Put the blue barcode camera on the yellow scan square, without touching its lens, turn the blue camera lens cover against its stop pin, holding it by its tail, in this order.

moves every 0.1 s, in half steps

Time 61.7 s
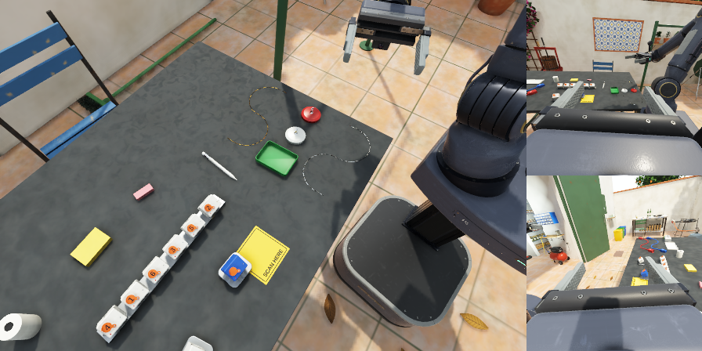C561 R548585347473507404404503527110e619530383 L620572257422507562562505578110e715527265

hold
R486504499504504498500
R461512496510508493497
R430522492517514489500
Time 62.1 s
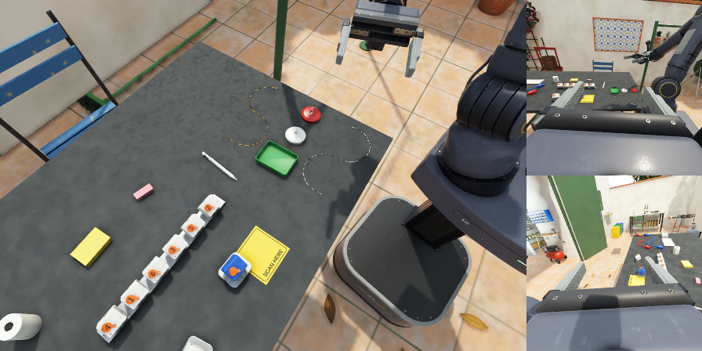C561 R543587347470512405405505531107e617530382 L620573257422507562562505578110e715527265

R405530488524520485496
R390534486525526484500
R383534486525528484497
R381532485524530485500
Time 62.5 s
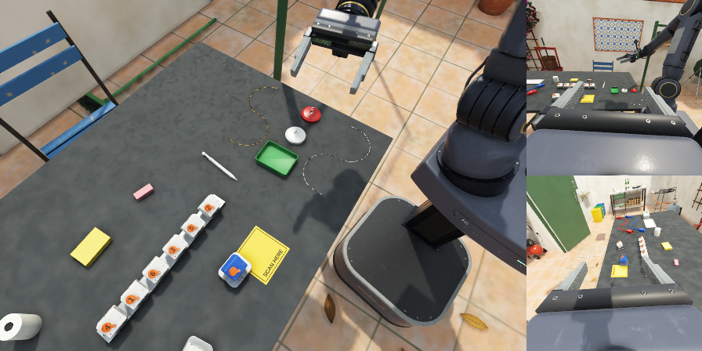C561 R520594344457532415412508547101e605527374 L620573257422507562562505578110e715527265

R383528481523532488500
R383526477521534489500
R386524473519534490495
R384524467519536492500
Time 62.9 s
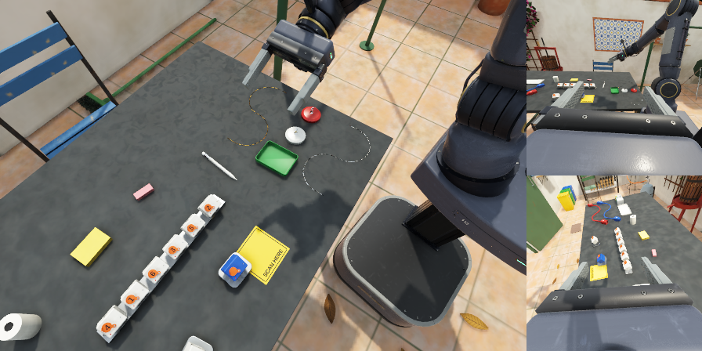C561 R496599339443547433426507567096e593526366 L620573257422507562562505578110e715527265

R388522460517538493497
R396520454513538495500
R398520446512540496497
R406520439508540498500
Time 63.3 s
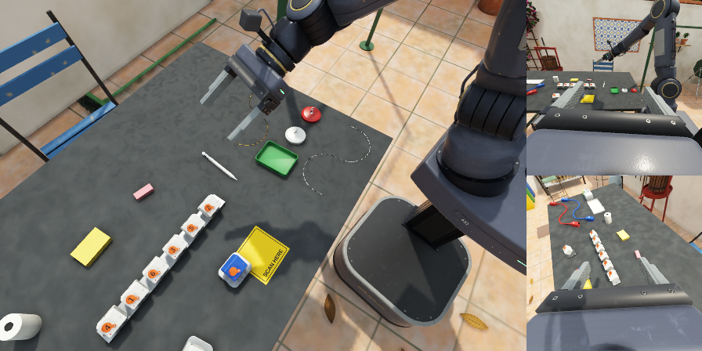C561 R474604328430555454446502584090e582528354 L619573257422507562562505578110e715527265

R416520432506542499496e450518416
R428526425504544500500e454522406
R441528420503542501497e461526405
R457532421500542500500e465532419
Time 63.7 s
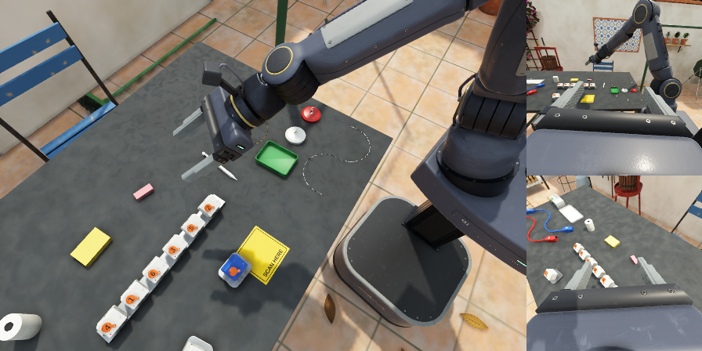C561 R460610313421557477473501596083e572532336 L619573257422507562562505578110e715527265

R467536418498542501497e466536425
R482540416496542502500e474538421
R501550418496544500497e479544411
R516552421496542502500e488546406
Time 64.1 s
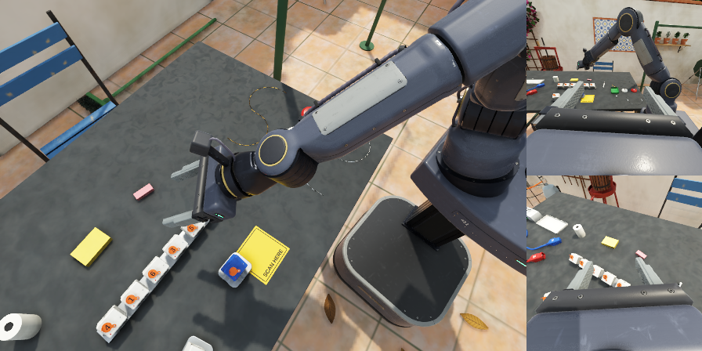C561 R457620296417556501503503600077e566540320 L619573257422507562562505578110e715527266

R530558425496540502497e494550408
R544564429497540499500e499552410
R557568433499540498497
R569568442500540500500
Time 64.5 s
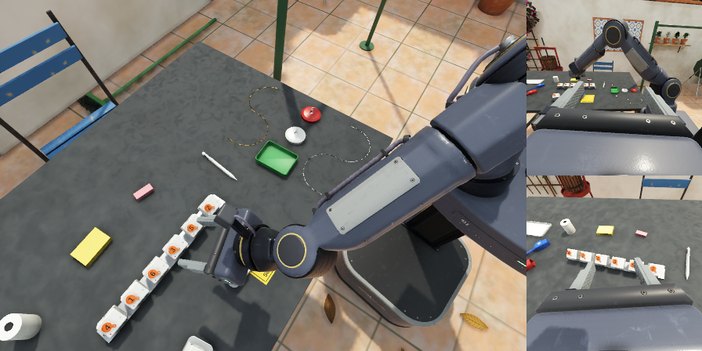C561 R467634282421557523531504595071e566550302 L619573257422507562562505578110e715527266

R577568449502538499500
R582566458504536498500
R588564464505536497497
R580552475504530500500
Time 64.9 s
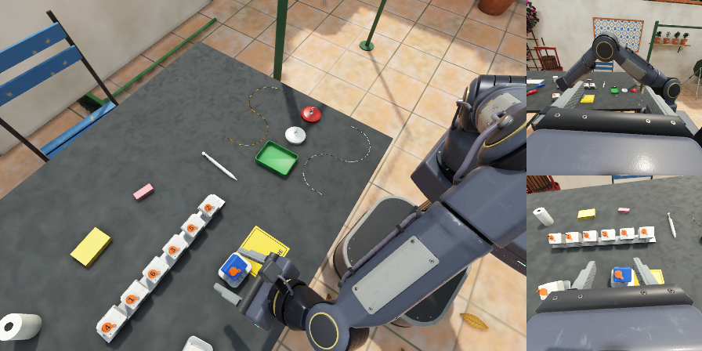C561 R484647273431557544554502584068e569562287 L620573257422507562562505578110e715527266

R564538484504522500500
R541522492504514498500
R517508498
hold
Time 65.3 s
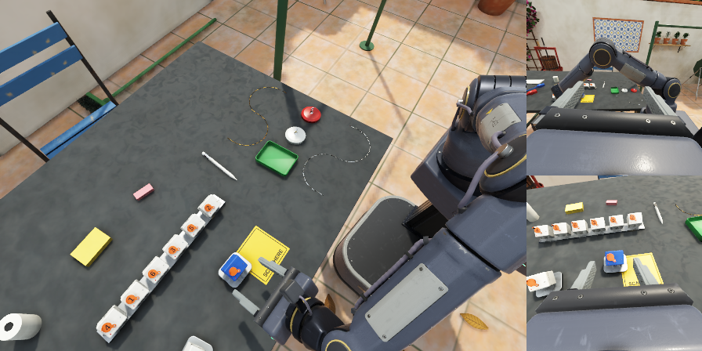C561 R491651271435556551561500579068e572567283 L620573257422507562562505578110e715527266

R499500503
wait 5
R502496504
hold
hold
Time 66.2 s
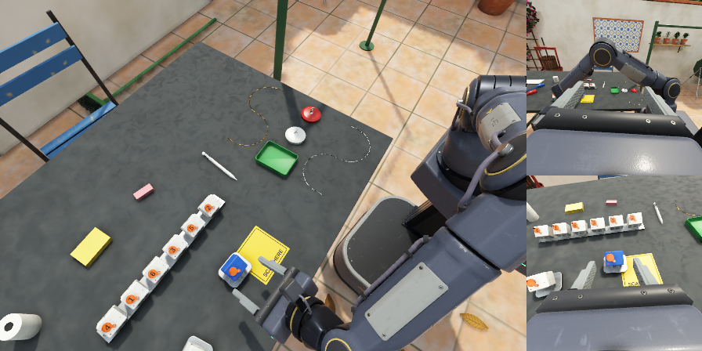C561 R491651271435556551561500579068e572566283 L620573257422507562562505578110e715527266

hold
R485520515
R469540526499500503500
R456554537
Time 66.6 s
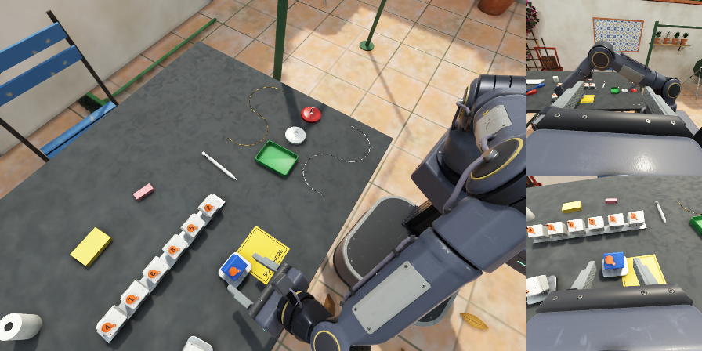C561 R487657274434556551561500579068e569569283 L620573257422507562562505578110e715527266

R457550534
R464540531e477536499
R477528521
R489514513
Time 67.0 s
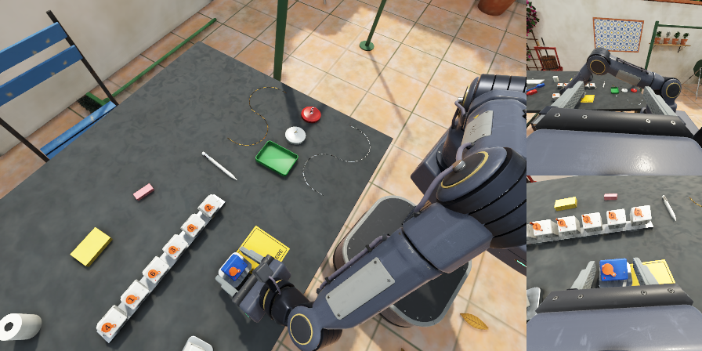C561 R480665280434556551561500579068e565576282 L620573257422507562562505578110e715527266

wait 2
R503498501500500500460
R501498502500500500460
R501500502500500500460
hold
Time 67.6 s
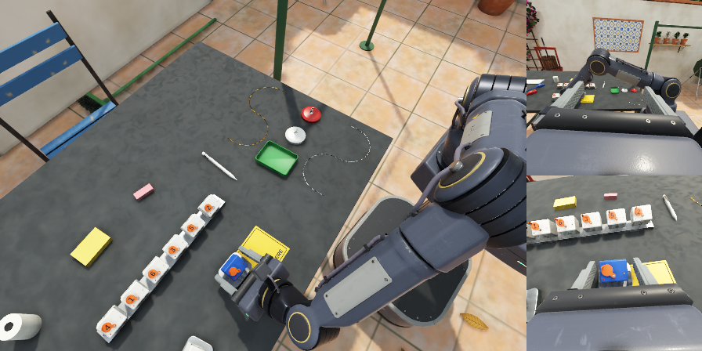C561 R480665280434556551561500579060e564577283 L620573257422507562562505578110e715527266

hold
R500498500500500500460
R501498502500500500490
R501498502500500500490
R501498502500500500490
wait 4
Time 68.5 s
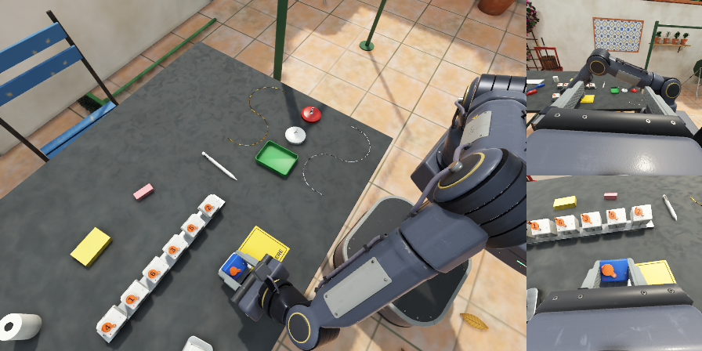C561 R480665280434556551561500579045e564577282 L620573257422507562562505578110e715527266

R508470507
R519446515
R547448532 L504498503
R570478546500500500500
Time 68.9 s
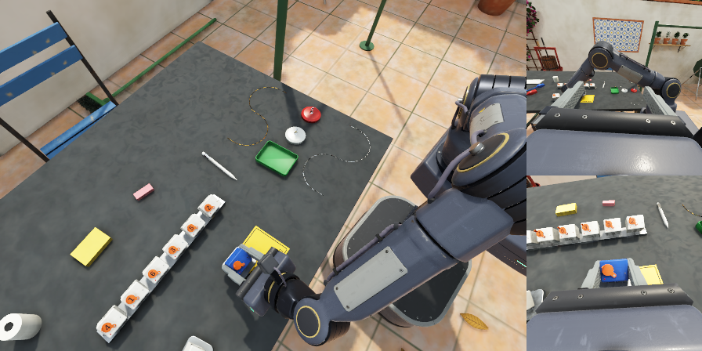C561 R484658283434556550561500579045e567568285 L620573257422507562562505578110e715527266

R567504544
R545518528
R522518515
R508506507
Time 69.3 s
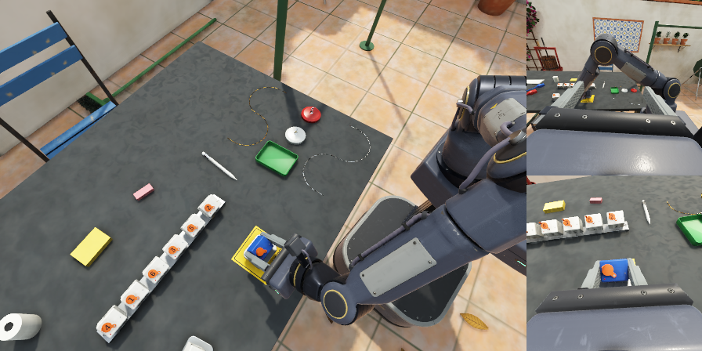C561 R494660289434556550561500579045e572564284 L620573257422507562562505578110e715527266

hold
hold
R501510502
R501520502
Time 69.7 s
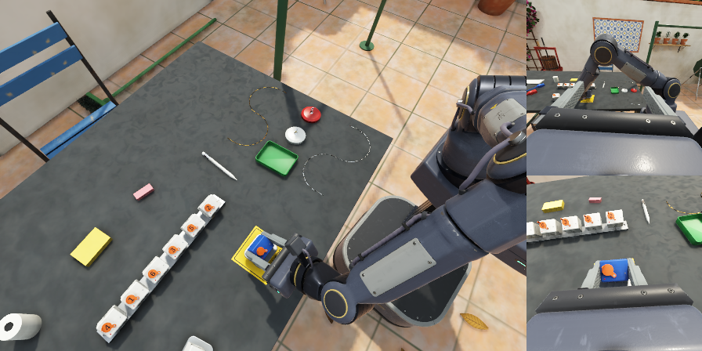C561 R494661290434556551561500579045e572565284 L620573257422507562562505578110e715527266

R500522500
R500516500498500501519
R501510502
R501502502500500500500e503506494
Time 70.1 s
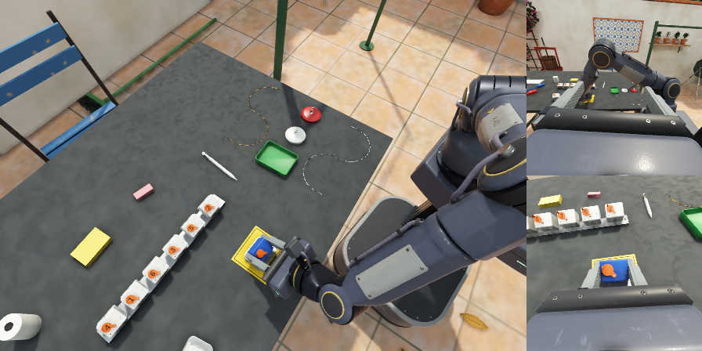C561 R494665289434556550561501579045e572568282 L620573257422507562562505578110e715527266

R501500502
hold
hold
hold
hold
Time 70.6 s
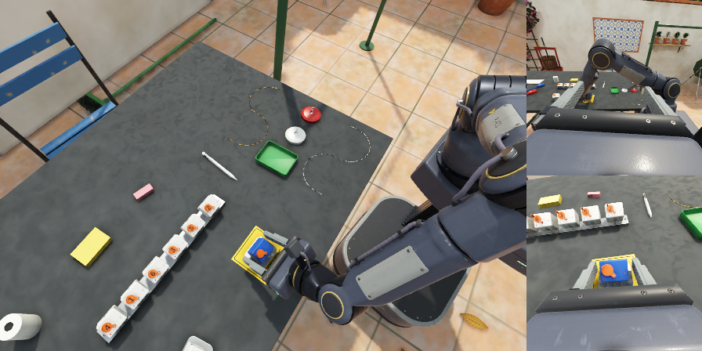C561 R494665289434556551561500579064e572568281 L620573257422507562562505578110e715527266

R502474499504490498500
R504450495508480494500
R506444490513472491500
R505456488515468490500
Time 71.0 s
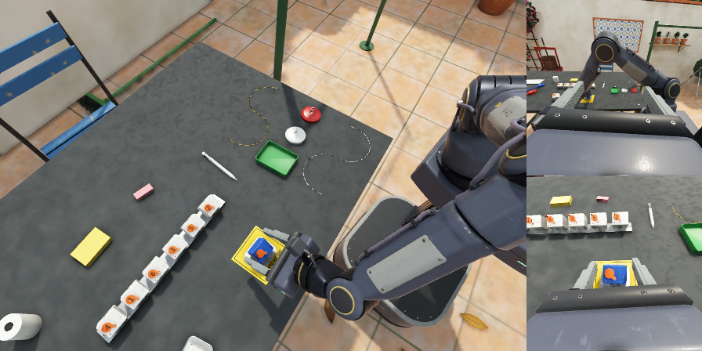C561 R495658288431556545551494586064e575561284 L620573257422507562562505578110e715527266

R505470488517466489500
R505480488516466487500
R505488488516466487500
R505490488517464489500
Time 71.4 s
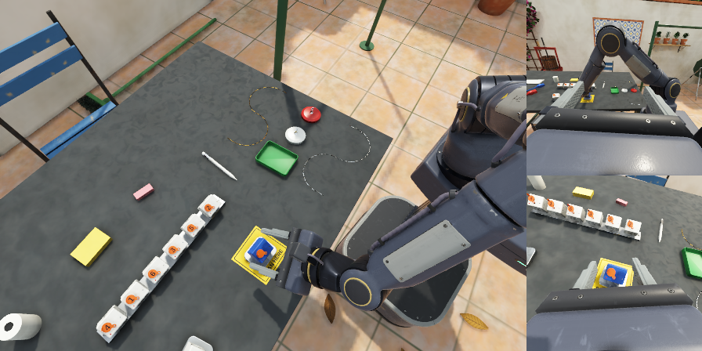C561 R496653286426557536531481593064e577555288 L620573257422507562562505578110e715527266

R507490487517464489500
R509492486515464490500
R508494489513470491500
R505496493511476492500
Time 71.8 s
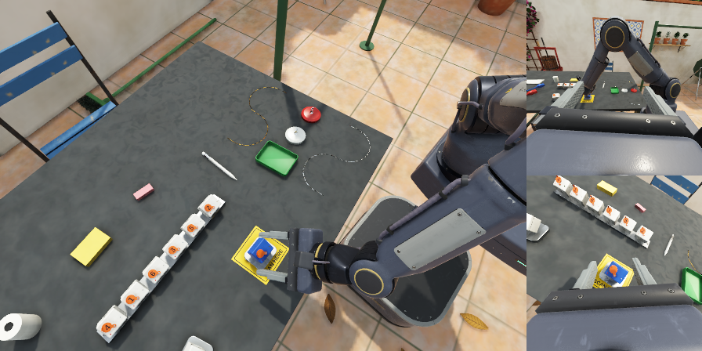C561 R497652283423560522503468595064e579551291 L620573257422507562562505578110e715527266

R504496495506484494500
R502498499503492496500
hold
R500498500500500500500
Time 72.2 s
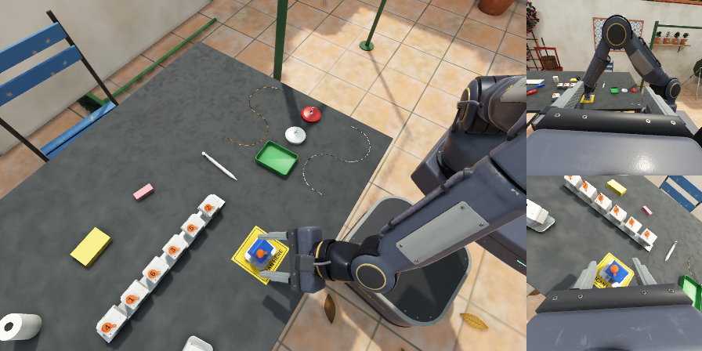C561 R497651282424562518494465593064e579549292 L620573257422507562562505578110e715527266

R501498502
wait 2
R496510505500500500460
R489520506500500500460
R488520507500500500460
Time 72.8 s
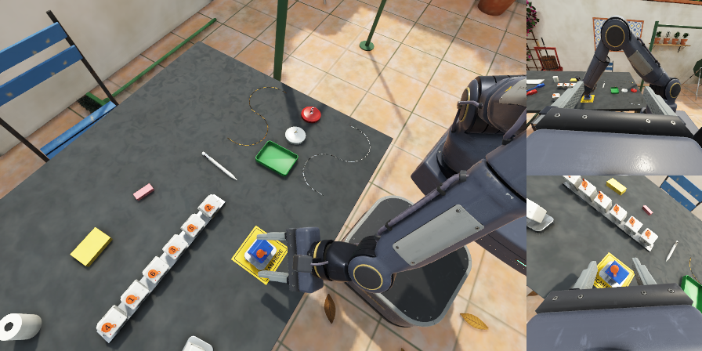C561 R496654282423562519494465593062e578551291 L620573257422507562562505578110e715527266

R489514506500500500460e497516486
R492510506500500500470e498514488
R494510506e496512493
hold
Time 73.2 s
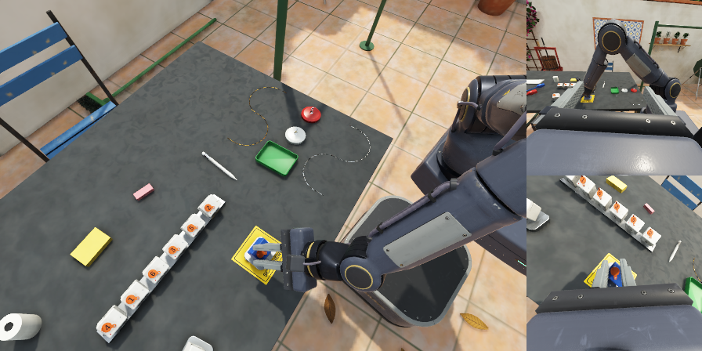C561 R494656283424562519494465593017e577554289 L620573257422507562562505578110e715527266

hold
hold
R501500502500500500483
hold
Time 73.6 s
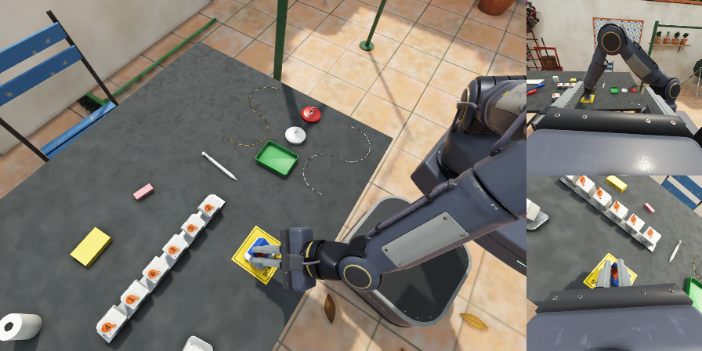C561 R494657283424562519494465593004e577554289 L620573257422507562562505578110e715527266

hold
hold
R501498502496504502500
R500498504494512506500
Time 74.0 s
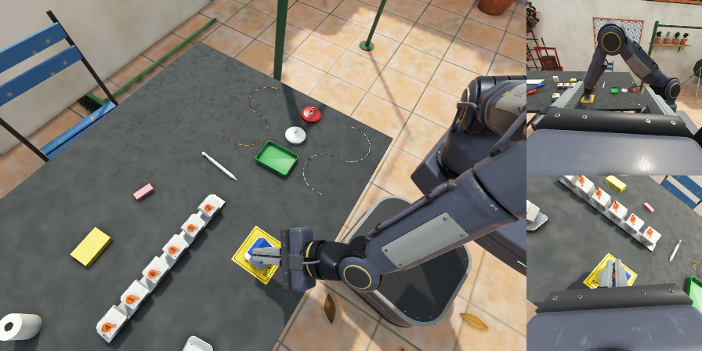C561 R494657283423561520497466594003e577554289 L620573257422507562562505578110e715527266

R501496506490522507500
R500496509487528509500
R501496511486532512500
R501496511484534513500
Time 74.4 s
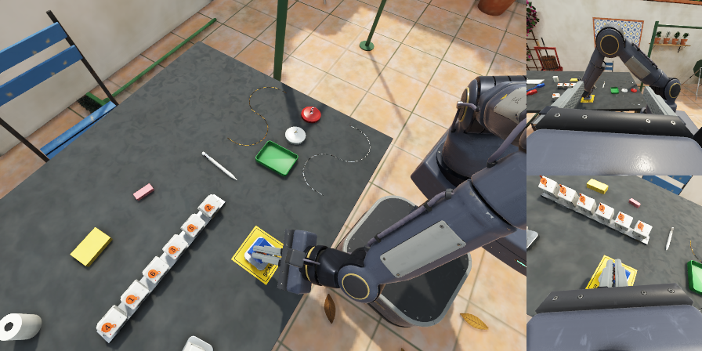C561 R494656285424558530518475595003e577556287 L620573257422507562562505578110e715527266

R503496510484534513500
R503496510484534513500
R503498510484532513500
R506498511484532513500
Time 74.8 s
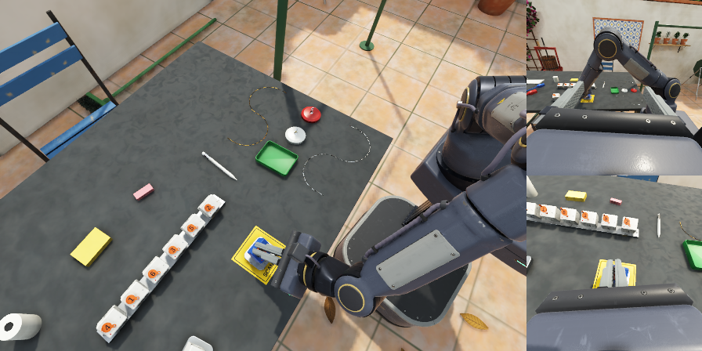C561 R495656286428555541542488590003e576559286 L620573257422507562562505578110e715527266

R506498511484534513500
R505498509485534510500
R505498509485532510500
R505498509484532513500
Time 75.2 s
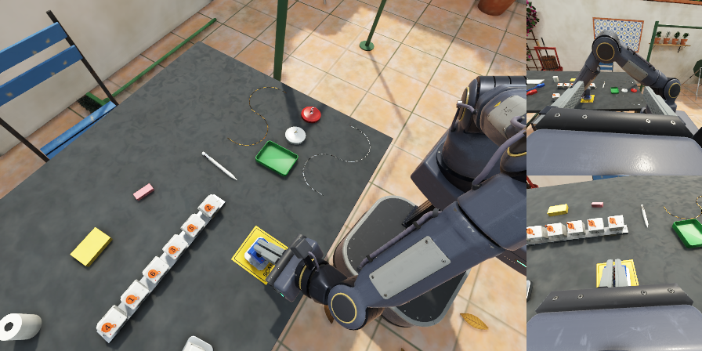C561 R496656288435555552563501578003e574561285 L620573257422507562562505578110e715527266

R507500510484534513500
R507500510484534513500
R506500508485532510500
R506500508483532511500
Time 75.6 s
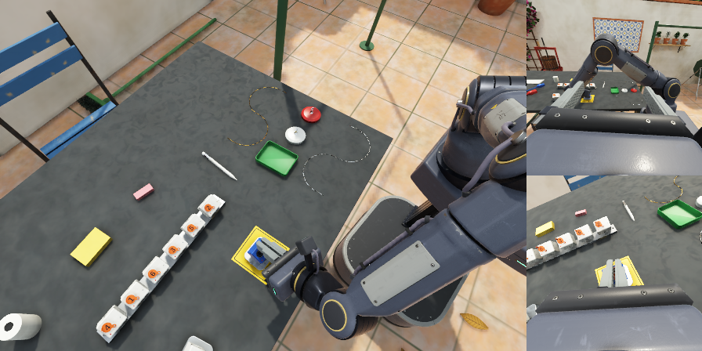C561 R497656289444556561579515560003e573564284 L620573257422507562562505578110e715527266

R508500507484534513500
R508500507484534513500
R508502507486534512500
R507502505486532512500
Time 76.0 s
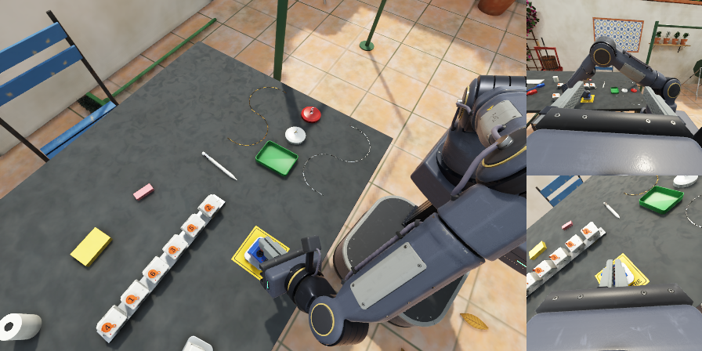C561 R499656290454558567589528537003e571566284 L620573257422507562562505578110e715527266

R509502504484534513500
R509502504484534513500e494512497
R509502504485530510500
R506502503489524508500
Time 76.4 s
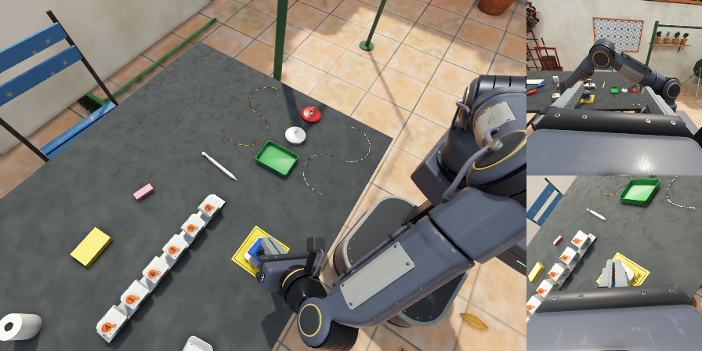C561 R500657291465562570592538513003e569568284 L620573257422507562562505578110e715527266

R504500503492518506521
R504500503
R503500501498502501500
hold
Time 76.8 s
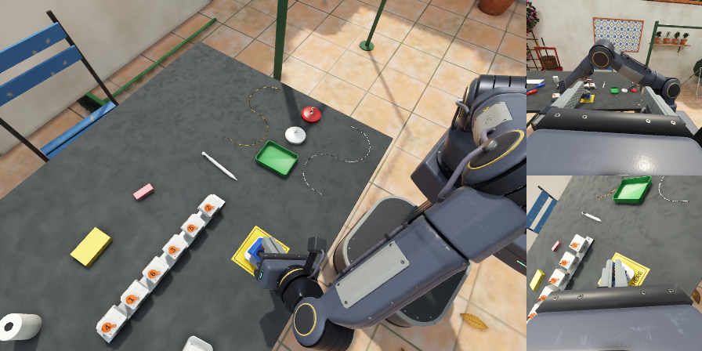C561 R501657291467563570591540506006e568568284 L620573257422507562562505578110e715527266

hold
hold
hold
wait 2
R508482494500500500535
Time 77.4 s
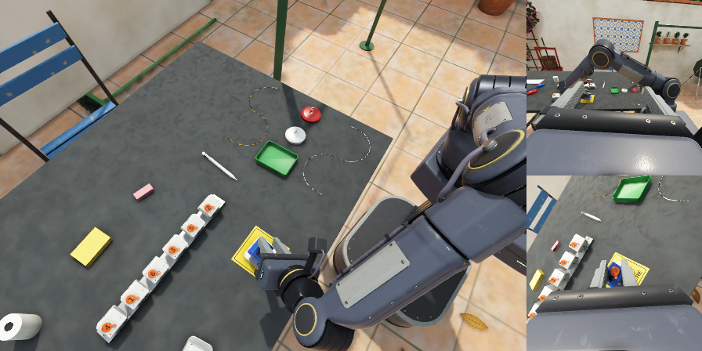C561 R501657291468563570592540507024e568568284 L620573257422507562562505578110e715527266

R516464483502496499540
R518448474504488495540
R515440474510478493540
R513440477511474492540
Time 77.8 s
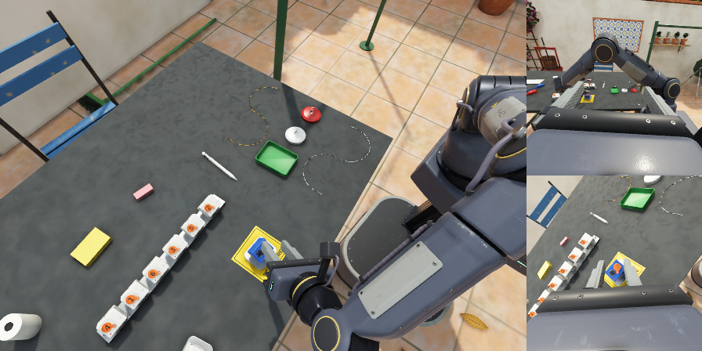C561 R504646285462561569592536518040e572563285 L620573257422507562562505578110e715527266

R513442477511474492540
R509456484510480493540
R506470490506488494540
R503484496504494498533
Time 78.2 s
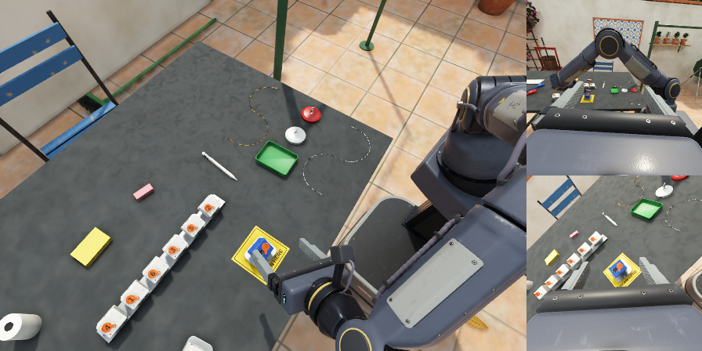C561 R506638282456560568590530531098e577557286 L620573257422507562562505578110e715527266

R502492499
R501498502
R501498502500500500500
hold
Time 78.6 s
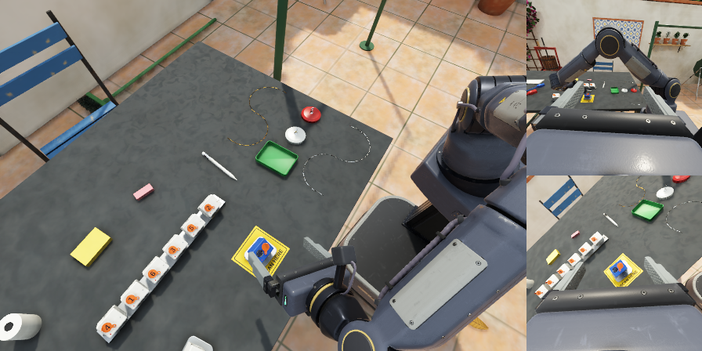C561 R506638282456559568590530532109e577557286 L620573257422507562562505578110e715527266

hold
hold
hold
hold
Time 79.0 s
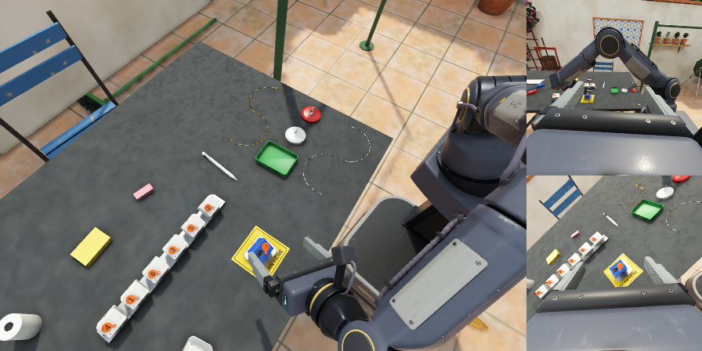C561 R506638282456559568590530532109e577557286 L620573257422507562562505578110e715527266

done
